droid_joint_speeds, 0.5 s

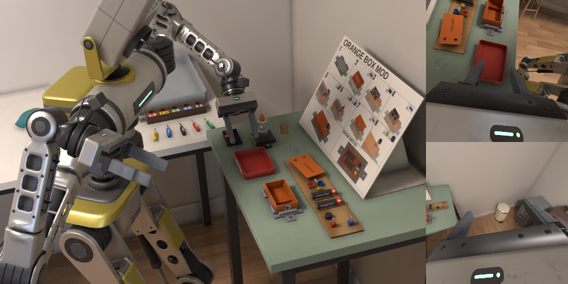R joints 3 67 70 140 -92 99 3, 310 -381 1251, 93 3 -37, 18 -90 39, 110. L joints 89 115 -118 139 -74 36 -56, 265 260 917, 37 -62 -69, -86 -52 0, 56. Torso joints 417. Base. Camera 772 -1229 1910, -32 78 -54, 94 32 -9

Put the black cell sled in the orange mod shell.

[0.00, 0.00, 0.00, 0.00, 0.00, 0.00, 0.00, 0.00, 0.05, 0.56, 0.01, -0.36, 0.49, 0.61, -0.95, 0.49, -0.001, 0.000, 0.000, 0.000]
